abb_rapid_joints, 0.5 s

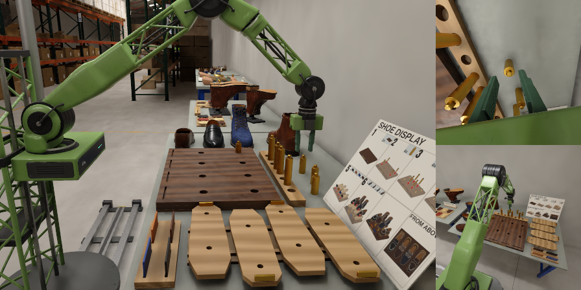R joints 1 51 83 0 46 -91, 987 -15 91, 0 0 -100, 100 0 0, 40. Torso joints 595. Base. Camera 575 -1166 467, 7 95 -29, 100 -7 1
MoveAbsJ [1.0,50.6,83.2,0.3,46.1,-91.3], vmax, fine, tool0;
g_MoveTo 39.8;
Set_torso [594.6];
Set_base [0.0,0.0,0.0];

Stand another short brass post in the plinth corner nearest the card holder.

MoveAbsJ [0.8,53.3,83.8,-0.4,42.8,-90.7], vmax, fine, tool0;
